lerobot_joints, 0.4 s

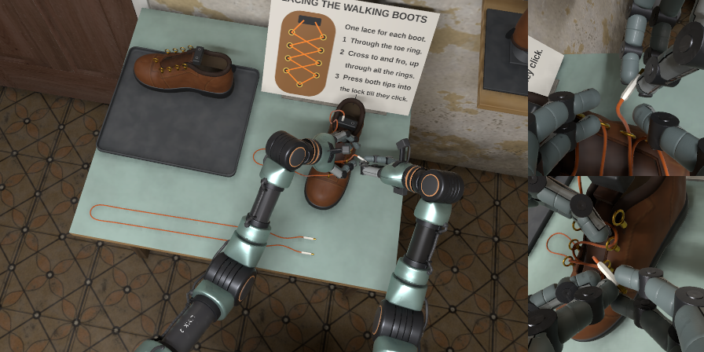R joints 61 -2 62 38 -96 75, 724 -68 896, 32 64 -70, 58 -72 -39, 0, tips 0 -7 145, 12 7 147, -12 3 145. L joints 58 -15 65 24 -85 26, 736 -26 899, 46 -61 -65, -89 -29 -35, 24, tips 0 22 145, 12 -20 146, -12 -20 146. Torso joints 490. Base. Camera 150 20 2144, 35 11 -93, 31 -95 1
{"right_j1.pos": 61.4, "right_j2.pos": -2.3, "right_j3.pos": 62.3, "right_j4.pos": 38.2, "right_j5.pos": -95.9, "right_j6.pos": 74.9, "right_grip.pos": 0, "right_thumb_x.pos": 0.0, "right_thumb_y.pos": -6.5, "right_thumb_z.pos": 145.1, "right_index_x.pos": 11.5, "right_index_y.pos": 7.2, "right_index_z.pos": 146.9, "right_middle_x.pos": -11.5, "right_middle_y.pos": 2.6, "right_middle_z.pos": 145.0, "left_j1.pos": 58.4, "left_j2.pos": -14.7, "left_j3.pos": 65.1, "left_j4.pos": 23.6, "left_j5.pos": -85.4, "left_j6.pos": 25.9, "left_grip.pos": 19, "left_thumb_x.pos": 0.0, "left_thumb_y.pos": 21.6, "left_thumb_z.pos": 145.1, "left_index_x.pos": 11.5, "left_index_y.pos": -19.9, "left_index_z.pos": 146.2, "left_middle_x.pos": -11.5, "left_middle_y.pos": -19.6, "left_middle_z.pos": 146.4, "t1.pos": 489.8, "forward.pos": 0.0, "left.pos": 0.0, "turn_left.pos": 0.0}

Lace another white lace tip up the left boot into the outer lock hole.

{"right_j1.pos": 61.4, "right_j2.pos": -2.3, "right_j3.pos": 62.3, "right_j4.pos": 38.1, "right_j5.pos": -95.9, "right_j6.pos": 74.9, "right_grip.pos": 0, "right_thumb_x.pos": 0.0, "right_thumb_y.pos": -0.5, "right_thumb_z.pos": 142.1, "right_index_x.pos": 11.5, "right_index_y.pos": -0.8, "right_index_z.pos": 142.9, "right_middle_x.pos": -11.5, "right_middle_y.pos": 0.2, "right_middle_z.pos": 143.6, "left_j1.pos": 58.6, "left_j2.pos": -14.6, "left_j3.pos": 64.7, "left_j4.pos": 24.3, "left_j5.pos": -85.2, "left_j6.pos": 26.2, "left_grip.pos": 11, "left_thumb_x.pos": 0.0, "left_thumb_y.pos": 15.7, "left_thumb_z.pos": 145.2, "left_index_x.pos": 11.5, "left_index_y.pos": -14.5, "left_index_z.pos": 146.3, "left_middle_x.pos": -11.5, "left_middle_y.pos": -12.9, "left_middle_z.pos": 146.5, "t1.pos": 489.8, "forward.pos": 0.0, "left.pos": 0.0, "turn_left.pos": 0.0}
